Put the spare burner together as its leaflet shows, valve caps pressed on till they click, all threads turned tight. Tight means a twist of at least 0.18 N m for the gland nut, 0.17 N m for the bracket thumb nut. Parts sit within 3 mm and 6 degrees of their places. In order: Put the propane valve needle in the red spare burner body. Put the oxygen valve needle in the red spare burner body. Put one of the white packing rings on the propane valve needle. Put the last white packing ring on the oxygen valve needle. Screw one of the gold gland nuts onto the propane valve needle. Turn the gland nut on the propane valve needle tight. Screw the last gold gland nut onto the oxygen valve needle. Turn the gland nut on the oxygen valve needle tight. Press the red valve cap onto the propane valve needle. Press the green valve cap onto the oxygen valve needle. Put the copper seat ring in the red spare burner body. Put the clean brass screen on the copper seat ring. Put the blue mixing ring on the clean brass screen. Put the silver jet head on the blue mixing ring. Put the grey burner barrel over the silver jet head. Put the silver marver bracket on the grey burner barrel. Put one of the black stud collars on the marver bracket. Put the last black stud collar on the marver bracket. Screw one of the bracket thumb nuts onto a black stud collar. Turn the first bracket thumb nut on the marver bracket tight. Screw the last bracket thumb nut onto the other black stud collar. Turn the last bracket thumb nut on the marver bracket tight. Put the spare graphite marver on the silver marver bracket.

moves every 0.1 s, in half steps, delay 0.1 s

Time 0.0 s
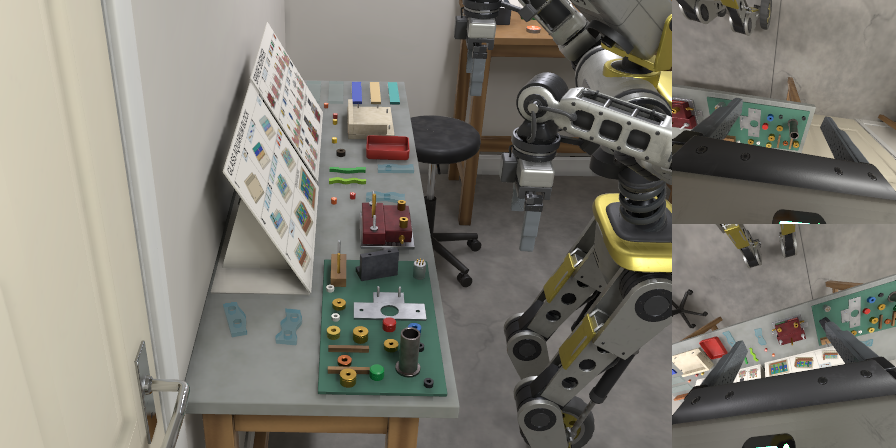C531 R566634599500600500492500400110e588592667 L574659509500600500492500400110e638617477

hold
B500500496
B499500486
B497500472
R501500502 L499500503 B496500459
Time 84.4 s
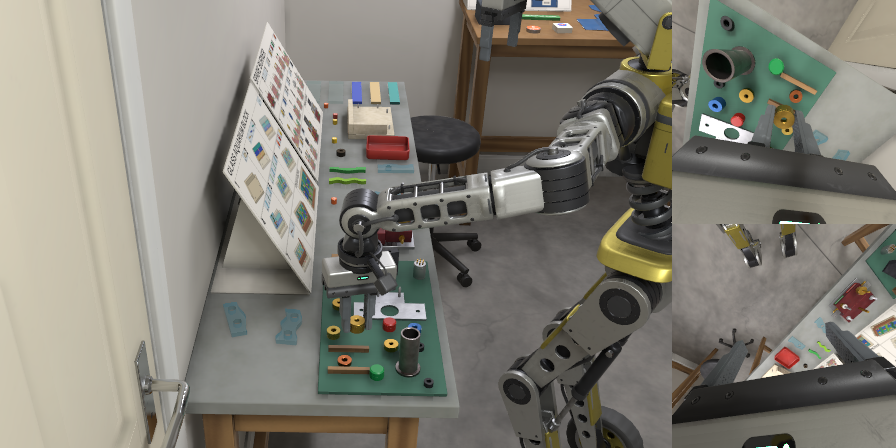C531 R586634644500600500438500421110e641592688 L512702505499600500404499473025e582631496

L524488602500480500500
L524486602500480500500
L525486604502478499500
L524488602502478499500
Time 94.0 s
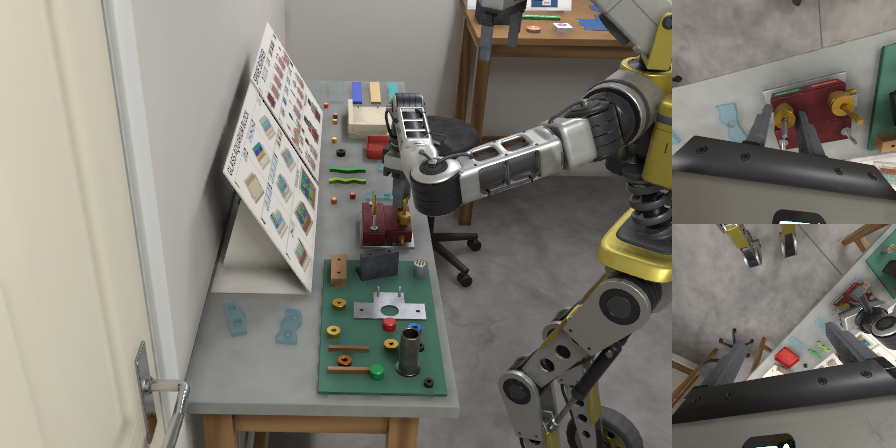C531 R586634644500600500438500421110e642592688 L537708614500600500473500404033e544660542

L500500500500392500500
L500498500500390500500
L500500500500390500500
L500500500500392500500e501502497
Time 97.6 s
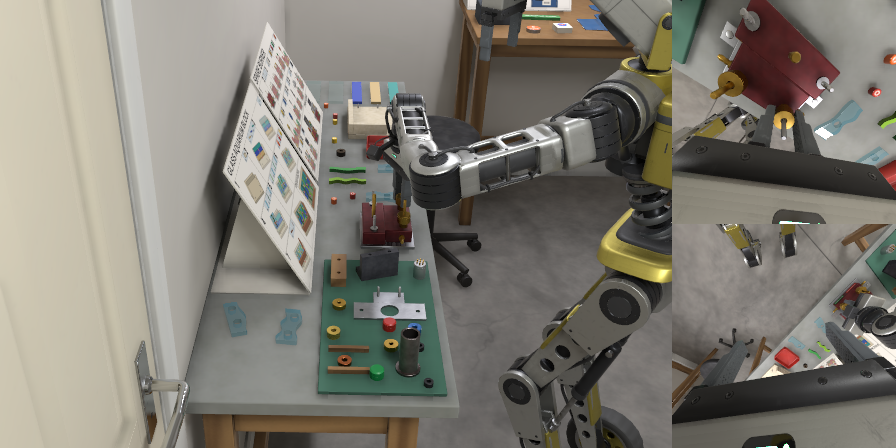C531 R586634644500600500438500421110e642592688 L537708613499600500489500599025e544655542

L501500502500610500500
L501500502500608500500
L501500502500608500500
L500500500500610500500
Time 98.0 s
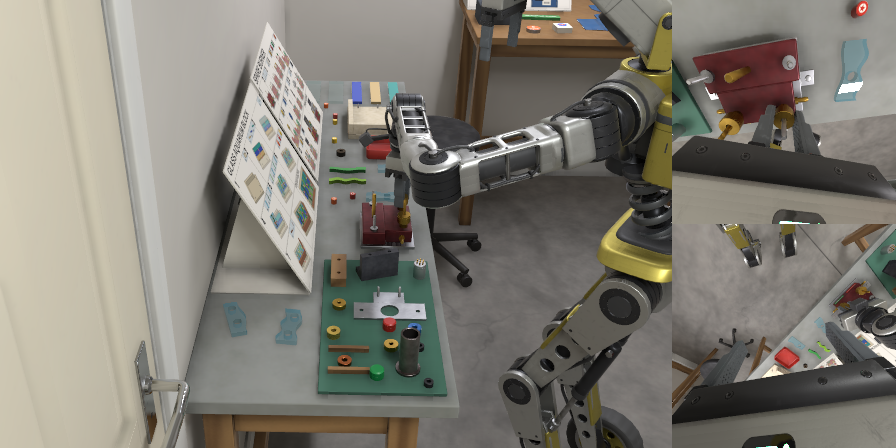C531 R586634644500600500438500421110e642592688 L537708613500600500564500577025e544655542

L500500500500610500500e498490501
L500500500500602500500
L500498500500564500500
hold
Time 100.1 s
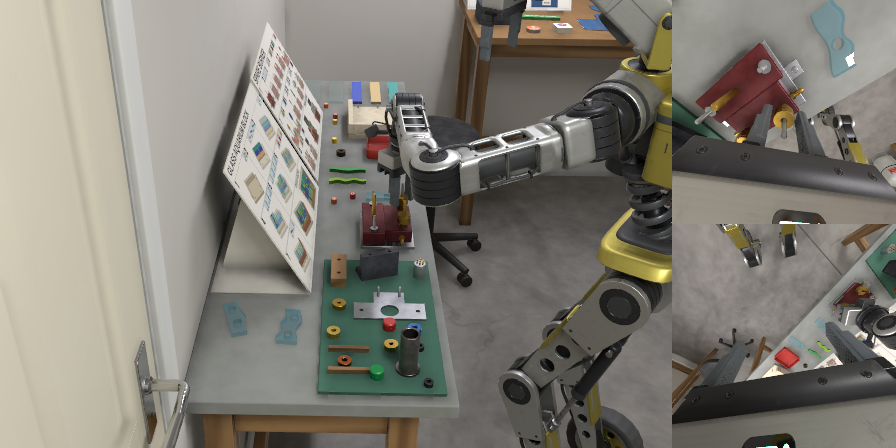C531 R586634644500600500438500421110e642592688 L537708614500600501562500579033e544655541

L500500500500392500500e500500504
L500500500499392498500
L500500500500390500500
L500500500500390500500
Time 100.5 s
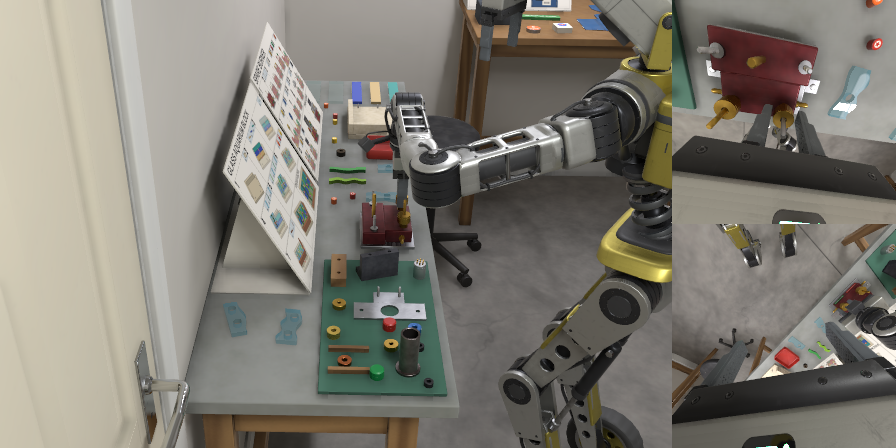C531 R586634644500600500438500421110e642592688 L537708614500600500486500599033e544655542

L500500500500392500500
L500500500499392498500e500500500
L500500500500392500500
L500500500500390500500
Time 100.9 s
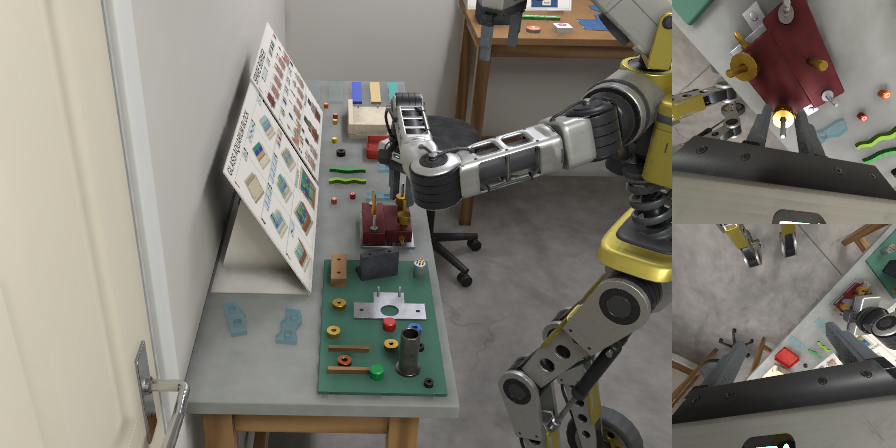C531 R586634644500600500438500421110e642592688 L537708614500600500419500558033e544656542

L502500499500390500500
L500500500499392498500
L500500500500392500500
L500502500500390500500e500500500
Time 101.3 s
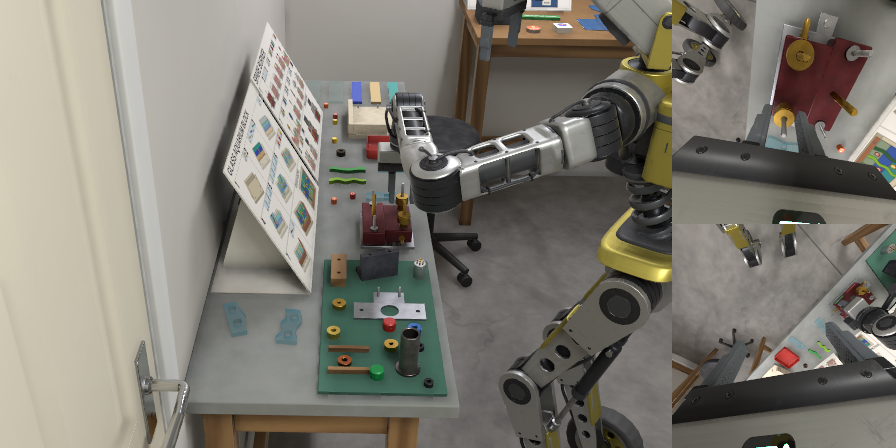C531 R586634644500600500438500421110e642592688 L537708614500600500404500472033e544658542

L500500500500392500500
L499498498500392500500
L500500500500392500500
L500500500500390500500
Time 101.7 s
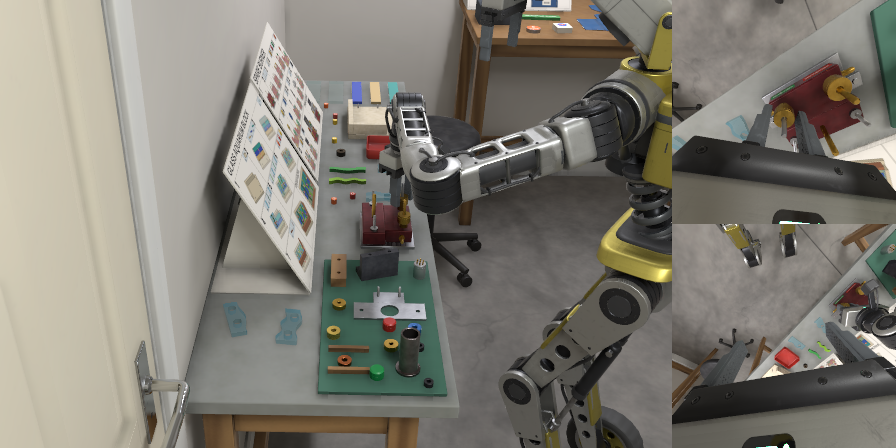C531 R586634644500600500438500421110e642592688 L537708614499600500454500411033e544658542

L500500500499390498500
L500500500500392500500
L500500500500392500500e500502500
L500500500500392500500
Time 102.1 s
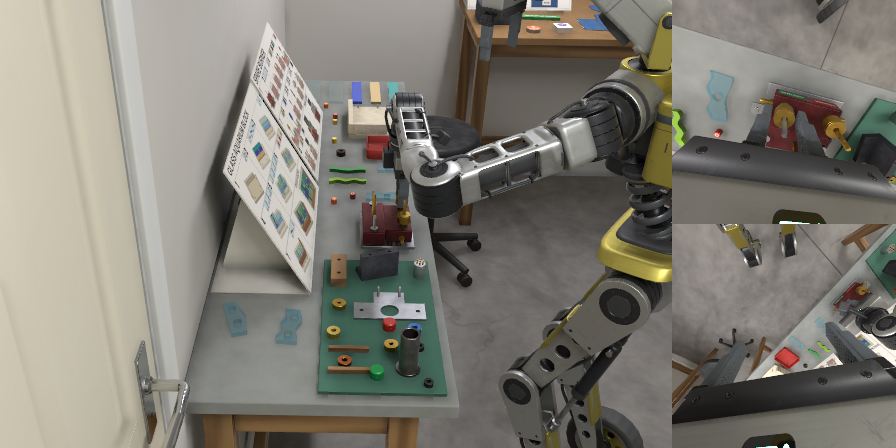C531 R586634644500600500438500421110e642592688 L537708613500600500523500403033e545660542

L500500500500390500500
L500500500500390500500
L500502500500392500500
L500500500500416500500
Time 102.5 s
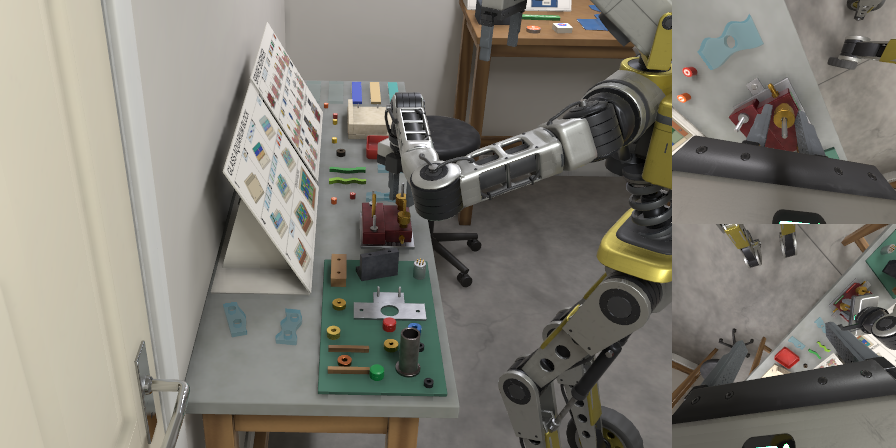C531 R586634644500600500438500421110e642592688 L537708613500600500590500457033e545662542

L500500500500458500500e499496498
hold
L500500500
L502502499500500500467
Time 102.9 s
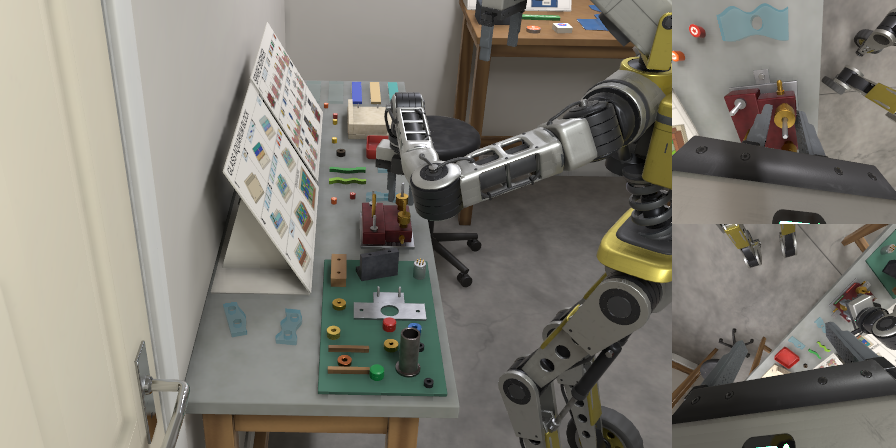C531 R586634644500600500438500421110e642592688 L537708613500600500594500466033e545661542

L500500500
hold
hold
L500500500500526500500
L500500500500568500500
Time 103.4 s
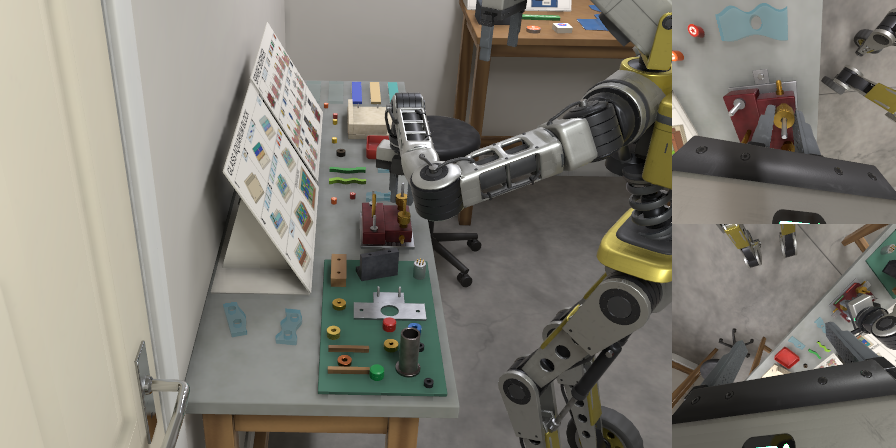C531 R586634644500600500438500421110e642592688 L537708613500600500594500465025e545661542

L500500500500598500500
L500500500500606500500
L498500501500608500500
L498500501500610500500
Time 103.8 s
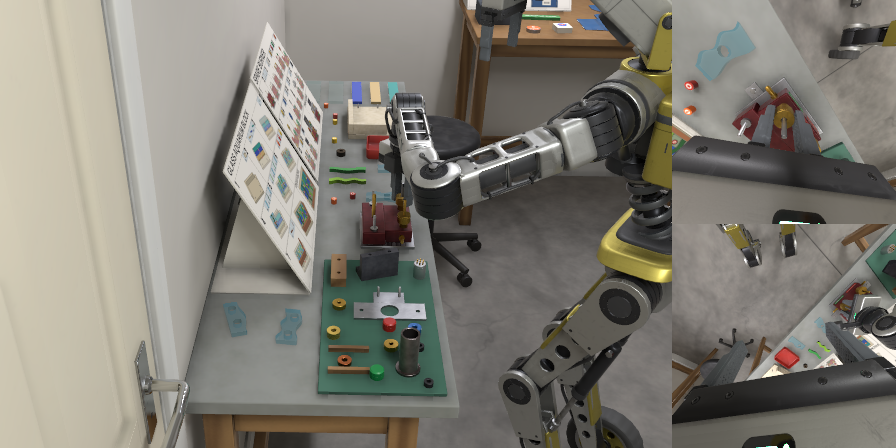C531 R586634644500600500438500421110e642592688 L537708613500600500548500412025e545660542

L498500501500610500500e497488499
L498500501500608500500
L498500501500608500500
L498500501500608500500
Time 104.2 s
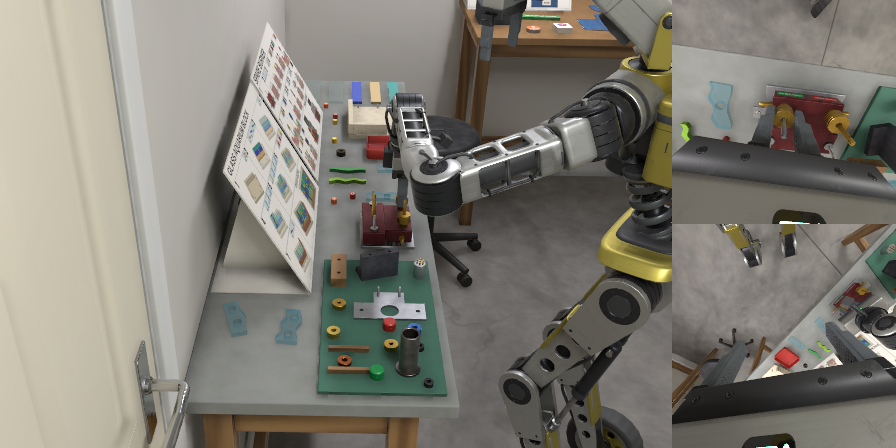C531 R586634644500600500438500421110e642592688 L537708613500600500470500405025e544659542

L498500501500610500500
L498500501500610500500
L498500501500608500500
L498500501500608500500e497488499
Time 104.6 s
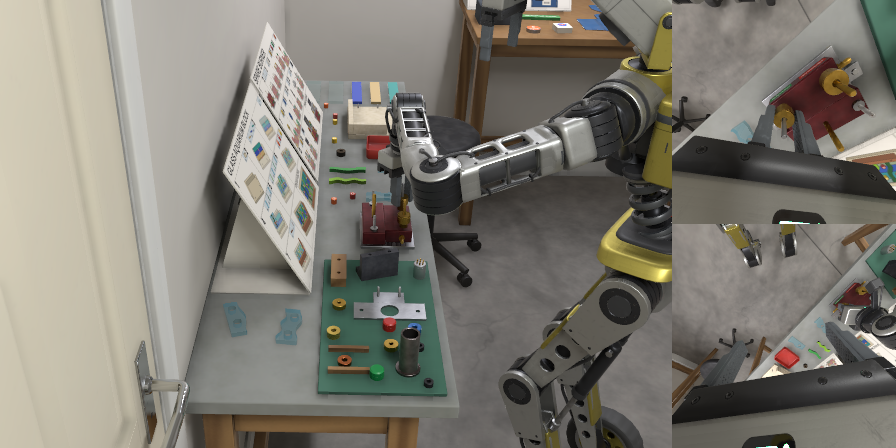C531 R586634644500600500438500421110e642592688 L537708613500600500406499465025e544658542

L498500501500608500500
L499500503500610500500
L499500503500610500500
L501500502500608500500
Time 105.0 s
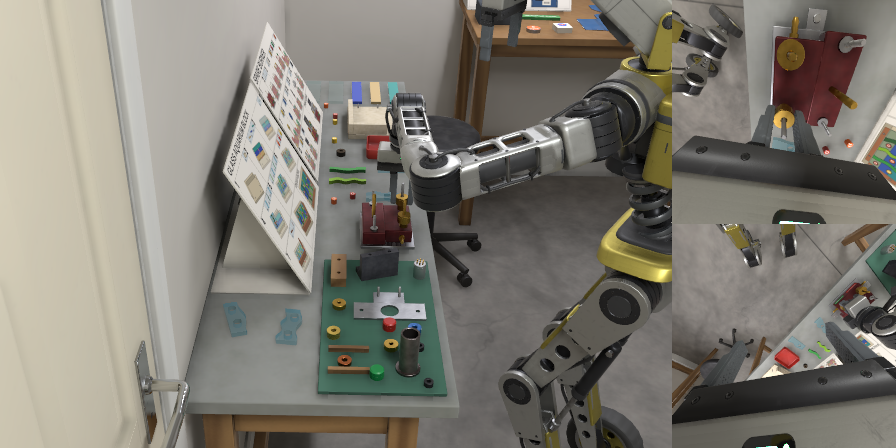C531 R586634644500600500438500421110e642592688 L537708613499600500406499535025e544656542

L500500500500608500500
L500500500499610498500
L500500500499610498500e498492501
L501500502500608500500
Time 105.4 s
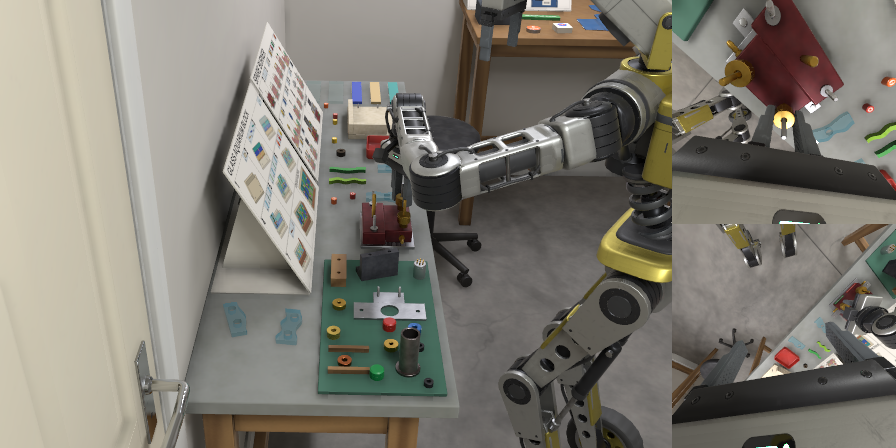C531 R586634644500600500438500421110e642592688 L537708613500600500460500592025e544655542

L500500500500608500500
L500500500500610500500
L500500500500610500500
L500500500500608500500e498490501
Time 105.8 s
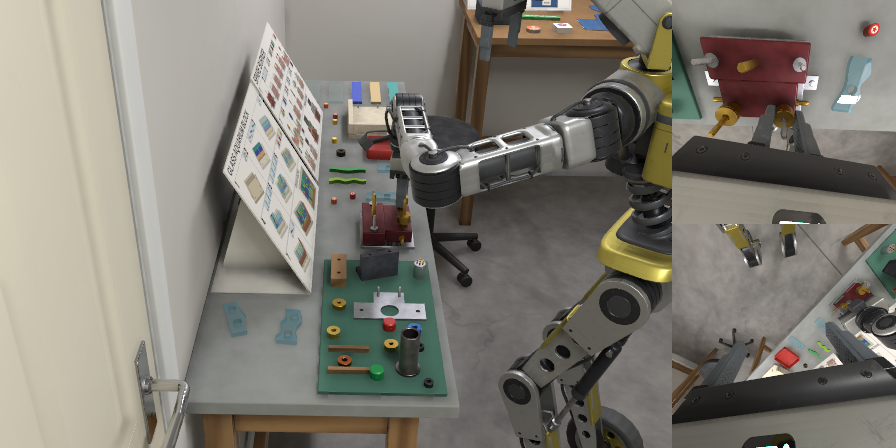C531 R586634644500600500438500421110e642592688 L537708613500600500548500588025e544655542

L500500500500608500500
L500500500500610500500
L500500500500586500500
L500500500500542500500
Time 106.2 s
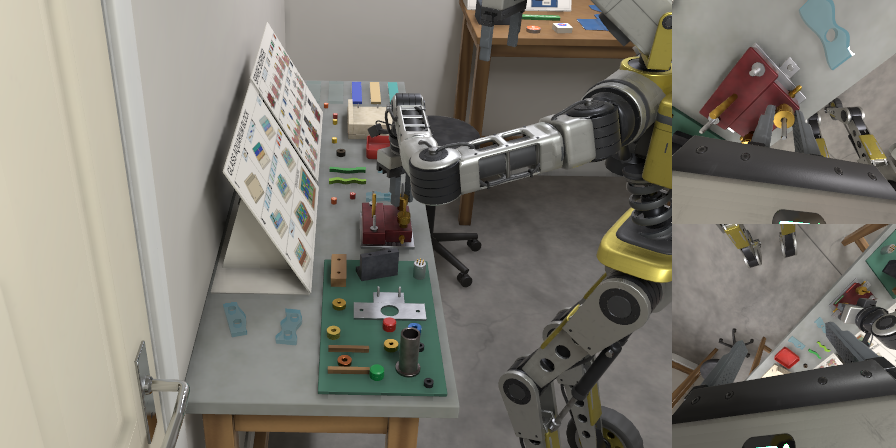C531 R586634644500600500438500421110e642592688 L537708613500600500595500532025e543653542

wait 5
L500502500
hold
hold
L500502500500500500510
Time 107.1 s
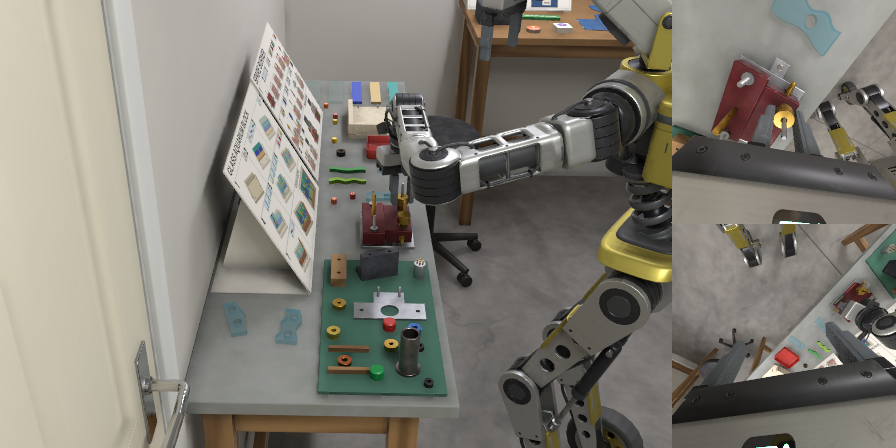C531 R586634644500600500438500421110e642592688 L537708613500600500596500528025e543653542

L500502500500500500508
hold
hold
L500500500500476500500
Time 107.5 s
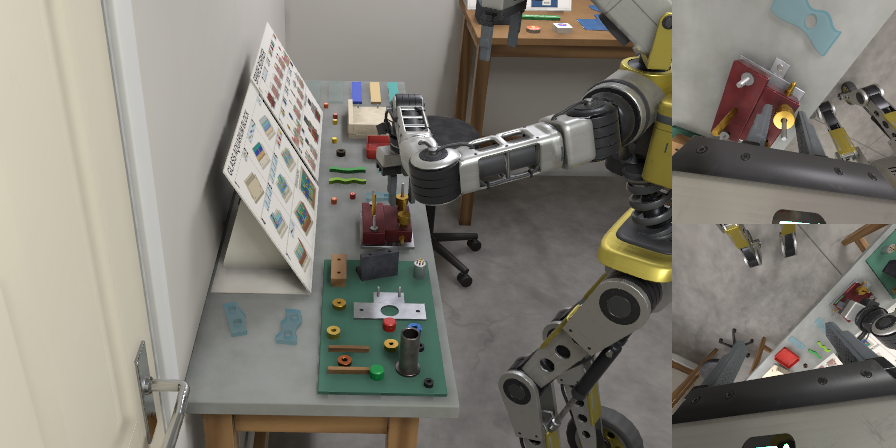C531 R586634644500600500438500421110e642592688 L537708613500600500596500528033e543654542

L500500500500434500500
L500500500500402500500
L500500500500392500500
L498498501500392500500e500500500
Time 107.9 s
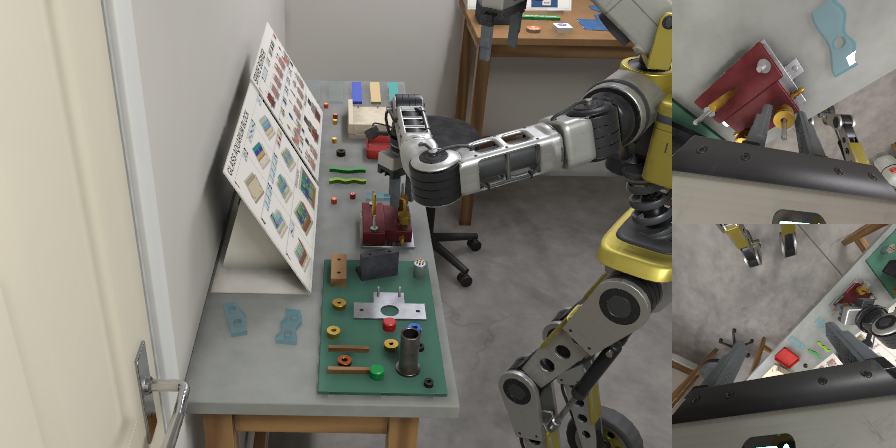C531 R586634644500600500438500421110e642592688 L537708613500600500562500579033e544655542

L500500500500392500500
L500500500500390500500
L500500500500390500500
L500500500500392500500
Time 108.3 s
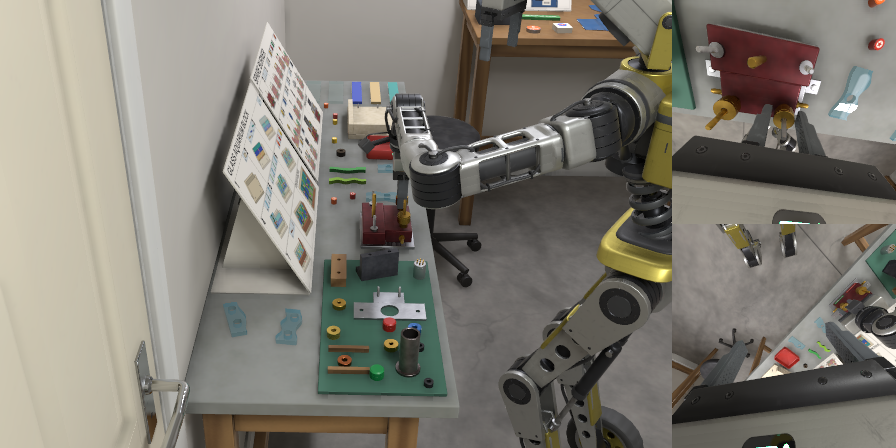C531 R586634644500600500438500421110e642592688 L537708613500600500476500597033e544656541

L500500500500392500500e500502504
L500500500500390500500
L500500500500390500500
L500500500499392498500
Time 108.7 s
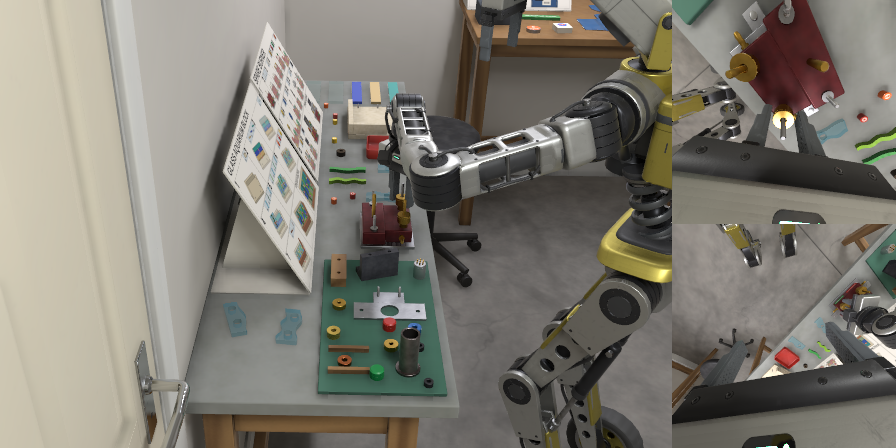C531 R586634644500600500438500421110e642592688 L537708613499600500418499558033e544657542

L500500500499392498500e500500500
L500500500500392500500
L500500500500392500500
L500500500500390500500
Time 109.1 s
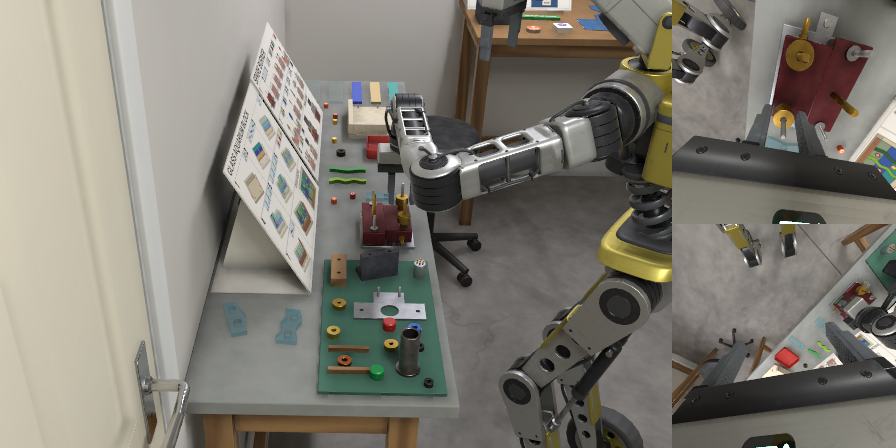C531 R586634644500600500438500421110e642592688 L537708613500600500402500482033e544657542

L500500500500390500500
L500500500500392500500
L500500500500392500500
L500500500499392498500e500500500
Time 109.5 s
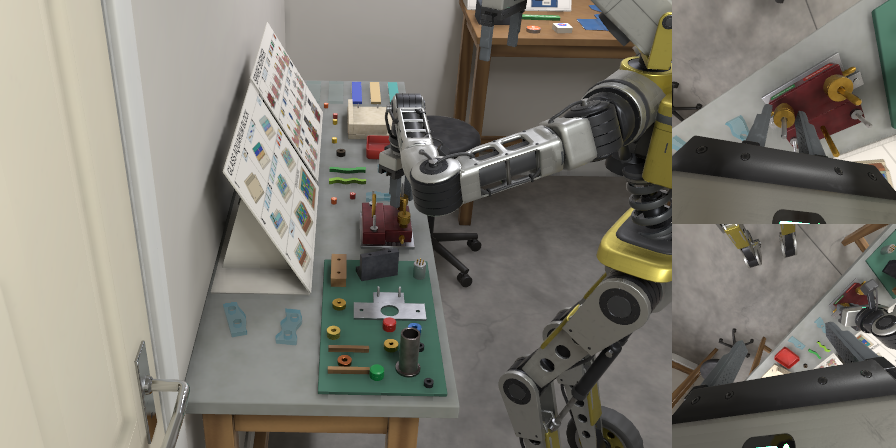C531 R586634644500600500438500421110e642592688 L537708613500600500445500416033e544659542

L500500500500392500500
L500500500500390500500
L502502499500390500500
L500500500500392500500
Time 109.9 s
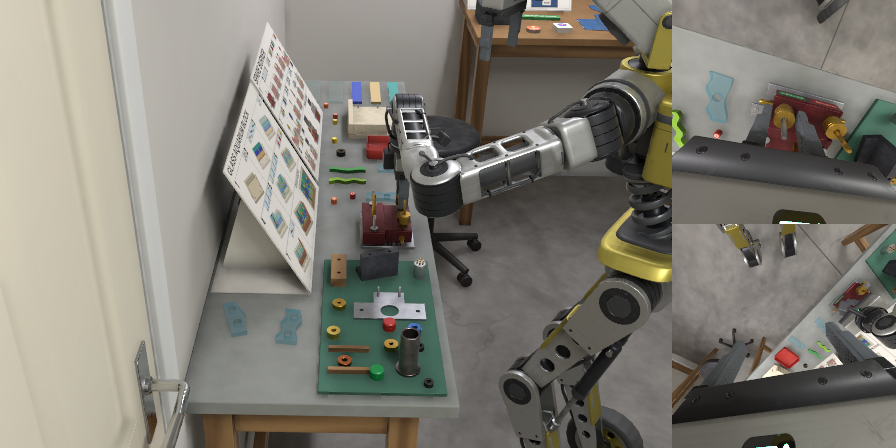C531 R586634644500600500438500421110e642592688 L537708613500600500523500403033e545660542

L500500500500392500500
L500500500500390500500e500502500
L500500500500390500500
L500500500500416500500
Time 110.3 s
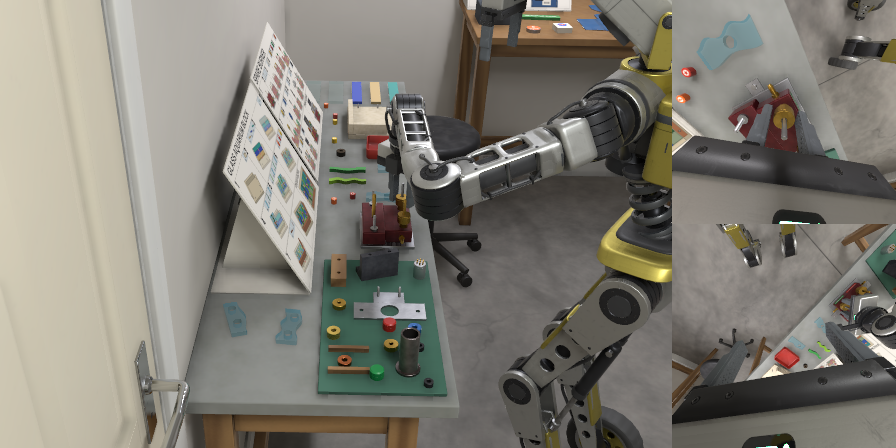C531 R586634644500600500438500421110e642592688 L537708613500600500586500450033e545661542

L500500500500460500500
L500500500500490500500
hold
L500500500500500500466
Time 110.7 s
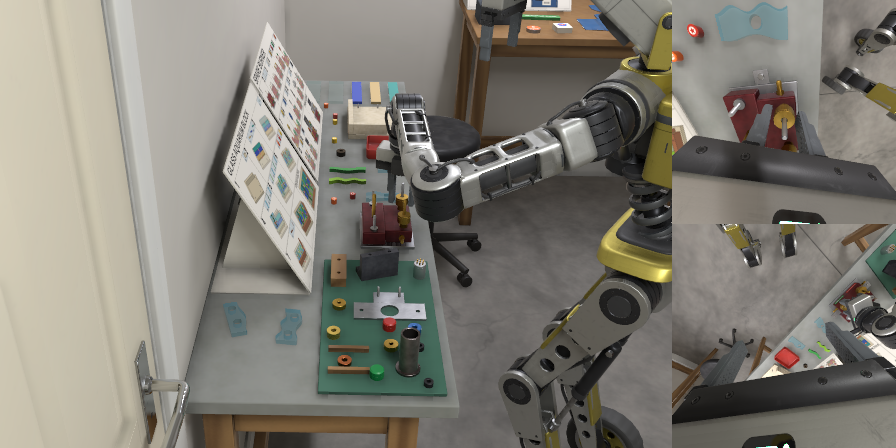C531 R586634644500600500438500421110e642592688 L537708613500600500594500466033e545662542

hold
hold
hold
L500500500500524500500
L500500500500568500500
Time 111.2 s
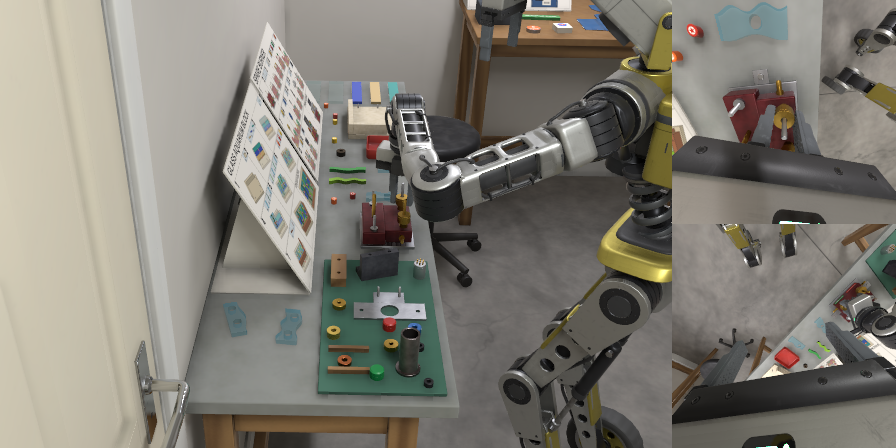C531 R586634644500600500438500421110e642592688 L537708613500600500593500464025e545662542

L500500500500598500500
L500500500500606500500
L500500500500608500500
L500500500500610500500e497488499
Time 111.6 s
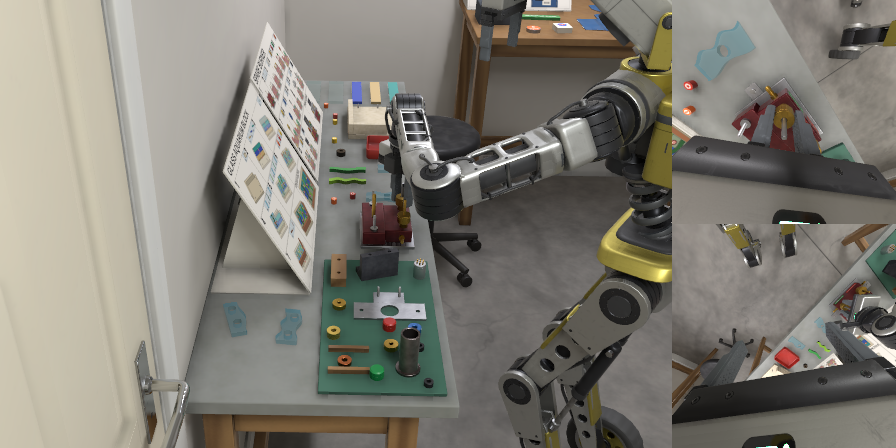C531 R586634644500600500438500421110e642592688 L537708613500600500539500408025e545661542

L500500500500610500500
L500500500500608500500
L500500500500608500500
L500500500500610500500
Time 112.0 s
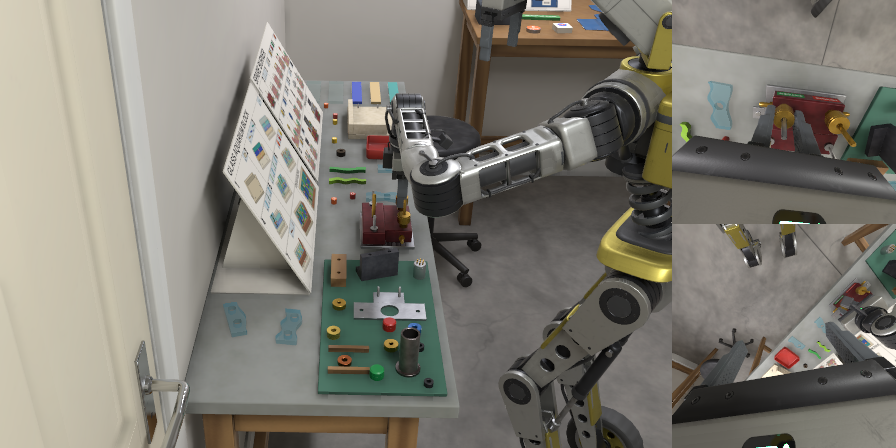C531 R586634644500600500438500421110e642592688 L537708613500600500470500405025e544659542

L500500500500610500500
L500500500500608500500e497488499
L500500500500608500500
L500500500500610500500
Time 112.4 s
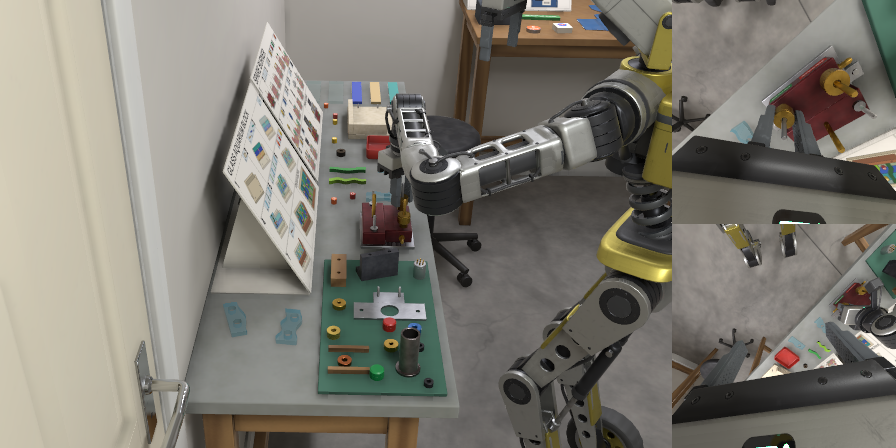C531 R586634644500600500438500421110e642592688 L537708613500600500410500456025e544657542

L500500500500610500500
L500500500500608500500
L500500500500608500500
L500500500500610500500
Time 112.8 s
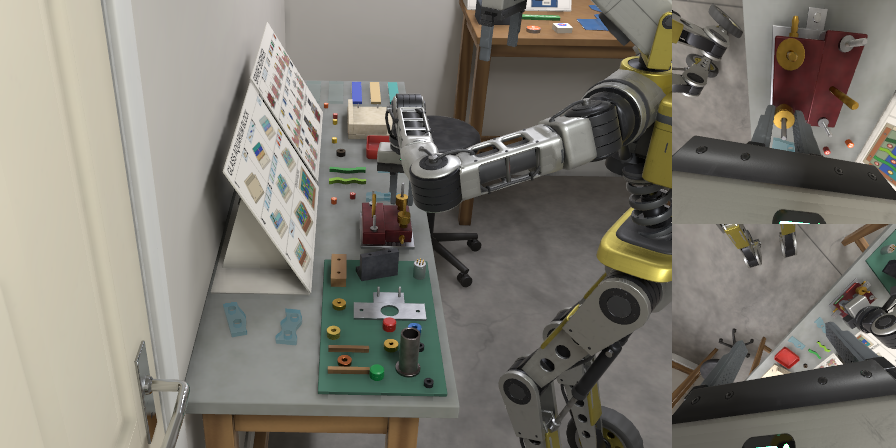C531 R586634644500600500438500421110e642592688 L537709613500600500410500543025e544657542

L500500500500610500500
L500500500500608500500e497488499
L500500500500608500500
L500500500500608500500
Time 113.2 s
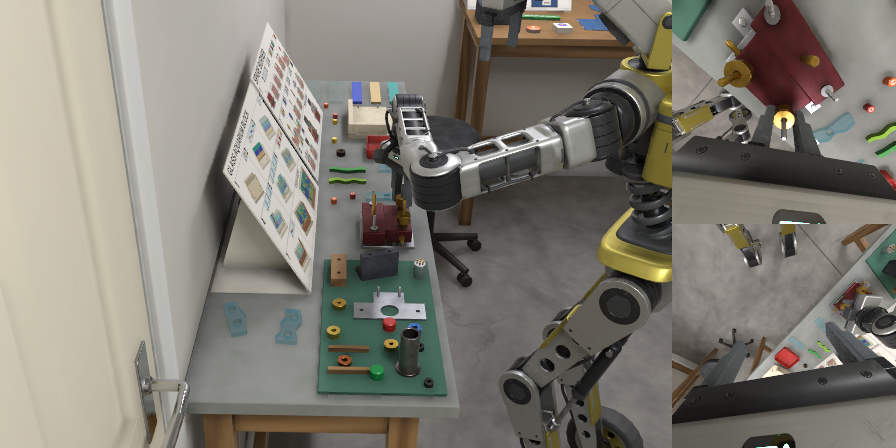C531 R586634644500600500438500421110e642592688 L537709613500600500469500595025e544655541

L500500500500610500500
L500500500500610500500
L500500500500608500500
L498500501500608500500
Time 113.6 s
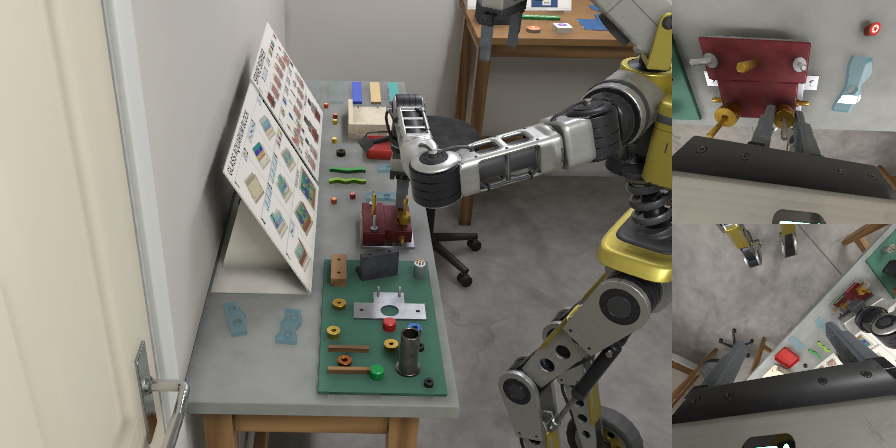C531 R586634644500600500438500421110e642592688 L537709613500600500539500592025e544655541

L498500501500610500500
L498500501500610500500e498490501
L500500500500584500500
L500500500500542500500
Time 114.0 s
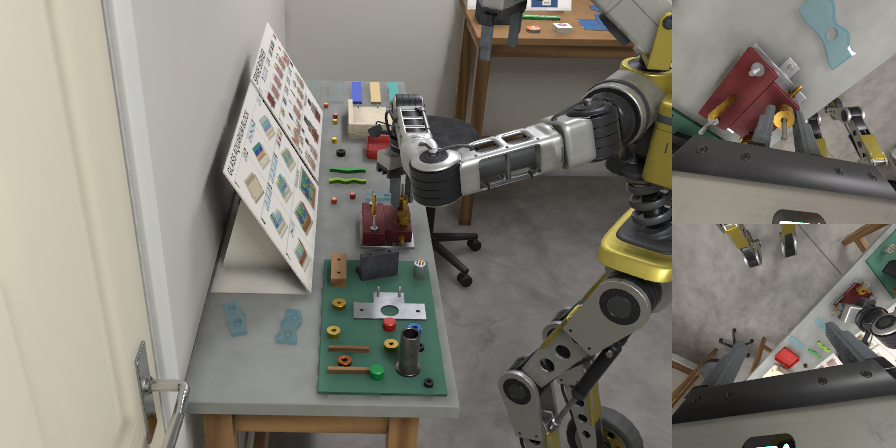C531 R586634644500600500438500421110e642592688 L537709613500600500593500537025e543653541

hold
hold
L498500501500500500510
L498500501500500500508
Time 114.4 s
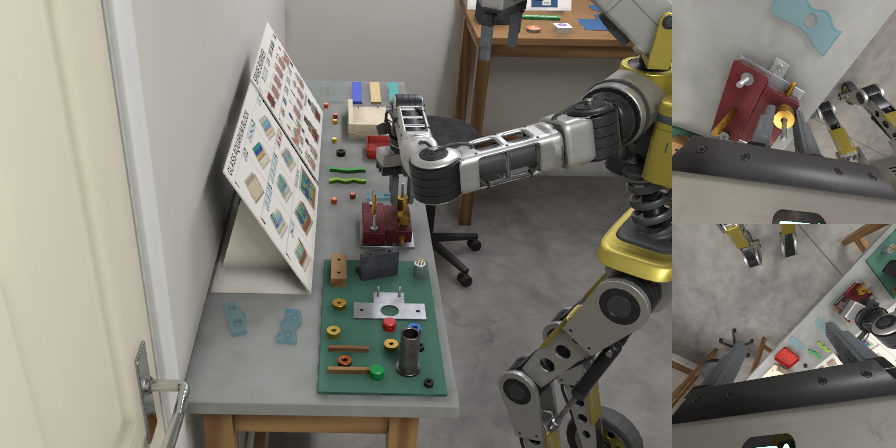C531 R586634644500600500438500421110e642592688 L537709613500600500596500528025e543653542

hold
hold
L502500499500492500500
L502500499500454500500
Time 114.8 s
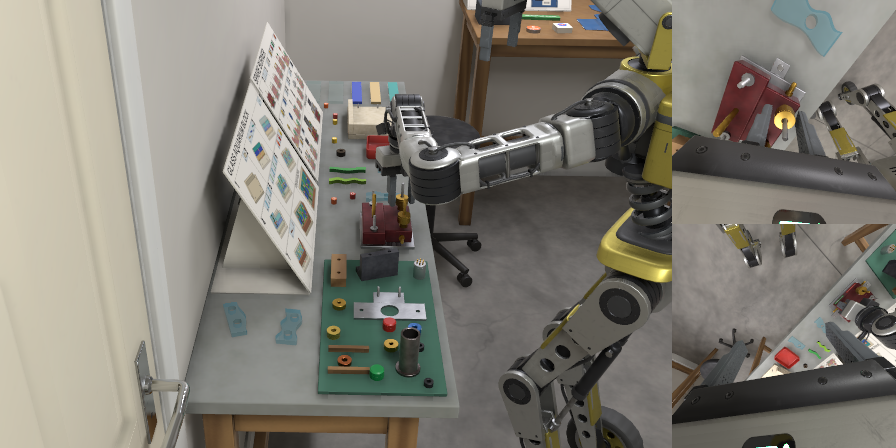C531 R586634644500600500438500421110e642592688 L537709613500600500596500528033e543653542

L500500500500414500500
L500500500500396500500
L500500500500392500500
L500500500500392500500e500502504
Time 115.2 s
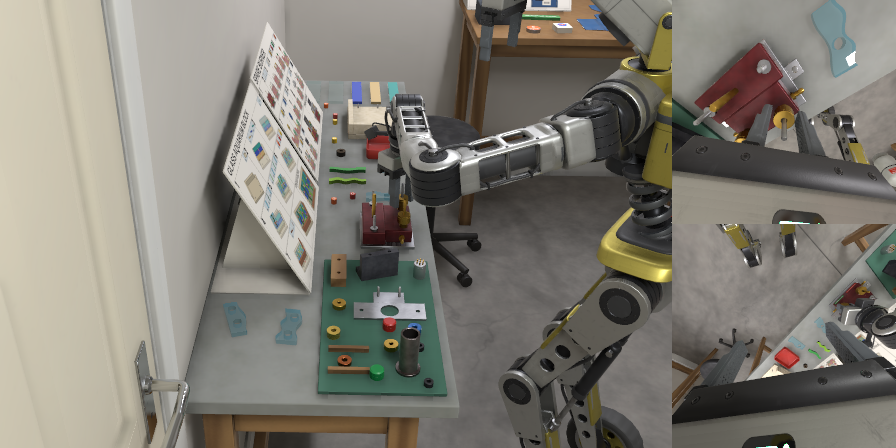C531 R586634644500600500438500421110e642592688 L537709613500600500562500579033e544655541

L500500500500390500500
L500500500500390500500
L500500500500392500500
L500502500499392498500
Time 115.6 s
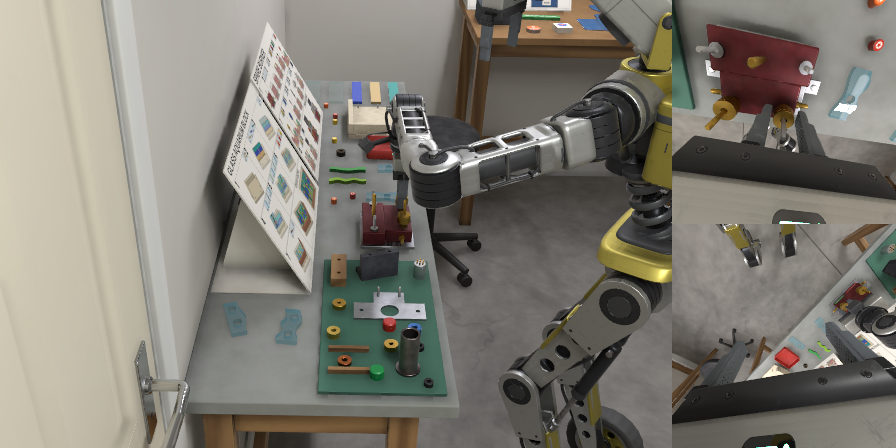C531 R586634644500600500438500421110e642592688 L537709613500600500486500599033e544656542

L500500500499392498500e500500500
L500500500500390500500
L500500500500390500500
L500500500500392500500
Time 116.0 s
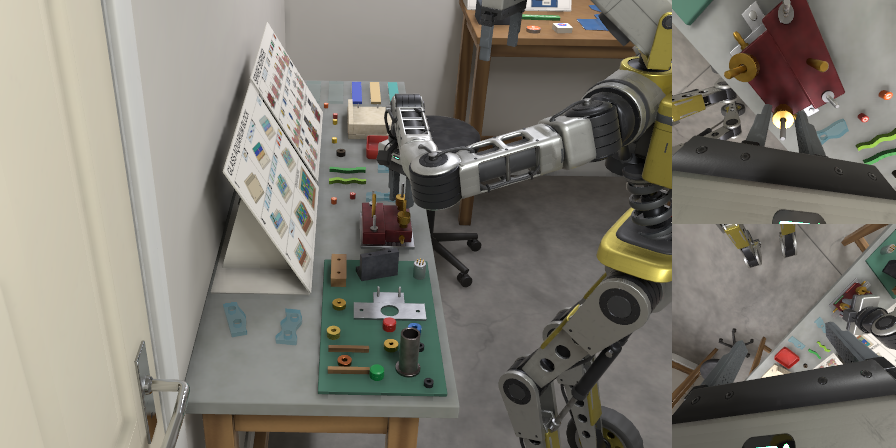C531 R586634644500600500438500421110e642592688 L537709614500600500418500558033e544656542

L500500500500392500500
L500500500500392500500
L500500500500390500500e500500500
L500500500499390498500
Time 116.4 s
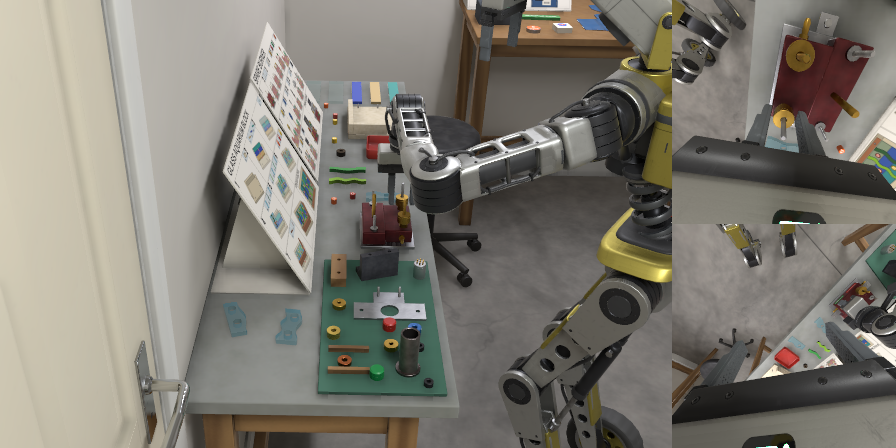C531 R586634644500600500438500421110e642592688 L537709614500600500402500482033e544658542

L500500500500392500500
L500502500500392500500
L500500500500392500500
L500500500499390498500
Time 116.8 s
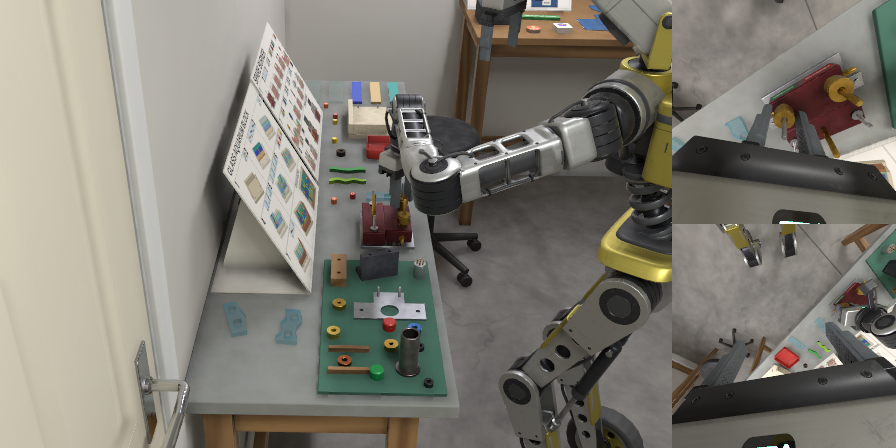C531 R586634644500600500438500421110e642592688 L537709614500600500445500416033e544659542

L500500500500390500500e500502500
L500500500500392500500
L500500500500392500500
L500500500500392500500
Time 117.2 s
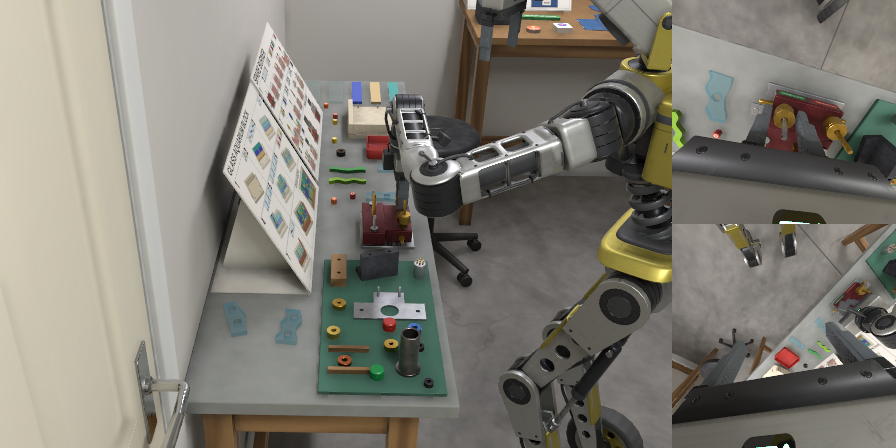C531 R586634644500600500438500421110e642592688 L537709613500600500523500403033e545660542

L500500500500392500500
L500500500500392500500
L500500500500398500500e501502497
L502500499500436500500
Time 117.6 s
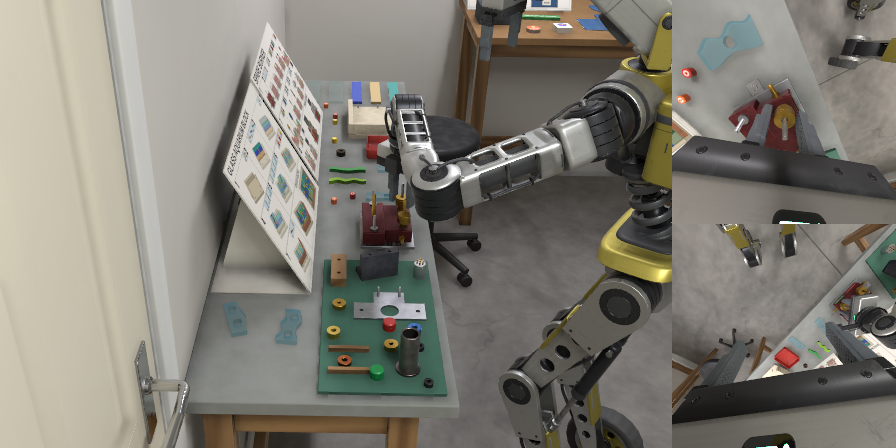C531 R586634644500600500438500421110e642592688 L537709613500600500586500449033e545662542

L500500500500476500500
L500500500
L500500500500500500466
hold
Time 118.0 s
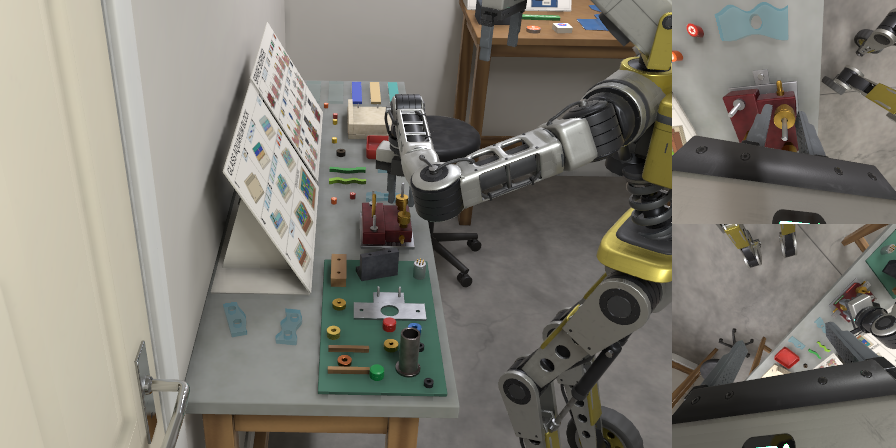C531 R586634644500600500438500421110e642592688 L537709613500600500594500466033e545662542

hold
hold
L500500500500508500500
L500500500500544500500
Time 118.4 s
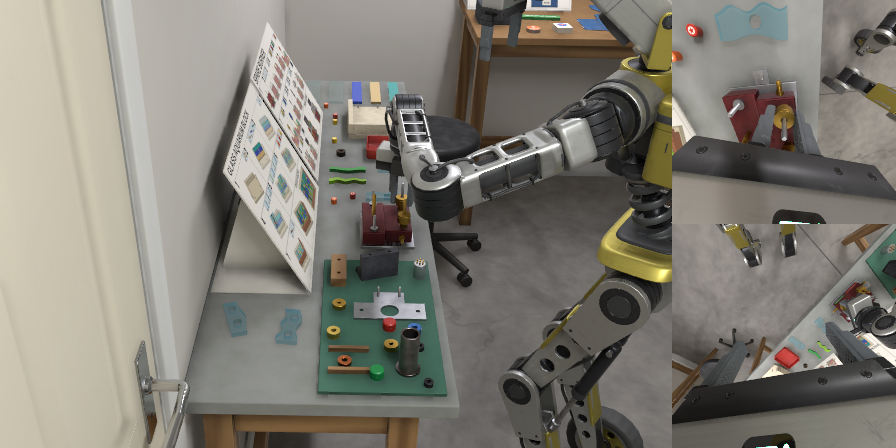C531 R586634644500600500438500421110e642592688 L537709613500600500592500461025e545662542

L500500500500584500500
L500500500500602500500
L498500501500606500500
L498500501500606500500
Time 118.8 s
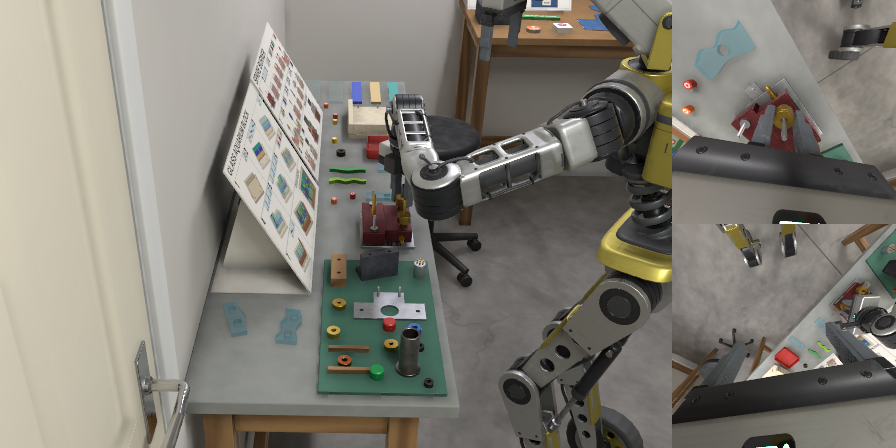C531 R586634644500600500438500421110e642592688 L537709613500600500549500413025e545661542

L498500501500606500500e497488499
L498500501500606500500
L498500501500606500500
L498500501500606500500
